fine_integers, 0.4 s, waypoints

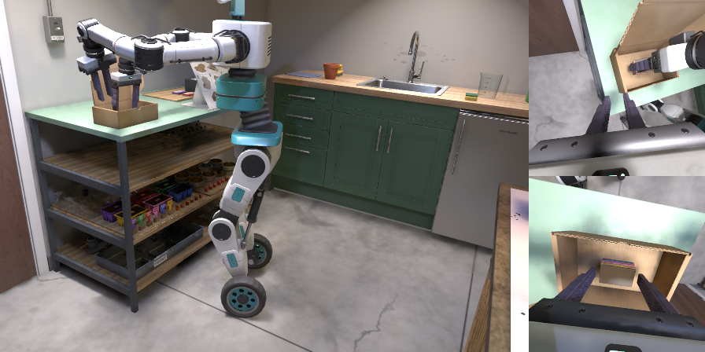R 537 42 896, 13 -6 -99, 40 92 0, 98. L 531 224 997, 5 -36 -93, -48 -82 30, 30. Base. Camera -194 1707 1307, 6 -93 -37, -99 -9 5
53739,4207,89612,6076,29407,-423,9785,53103,22435,99688,26994,-6835,1946,3000,0,0,0

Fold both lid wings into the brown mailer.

53644,4261,97050,6091,29408,-398,9785,53104,22436,99689,26994,-6835,1946,3000,5,-3,0
